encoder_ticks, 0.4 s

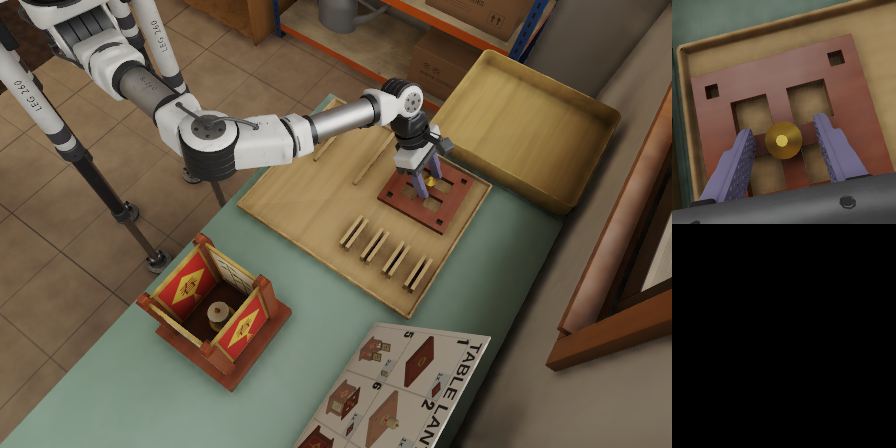R joints -2 90 -97 80 -117 72 72, 787 431 40, 48 14 -86, 29 -96 0, 52. Torso joints 640. Base. Camera 1050 -83 875, -33 31 -89, 62 78 4
2022,3075,940,2962,713,2864,2867,52,640,0,0,2048

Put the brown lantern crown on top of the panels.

2021,3074,939,2962,712,2863,2867,12,640,0,0,2048
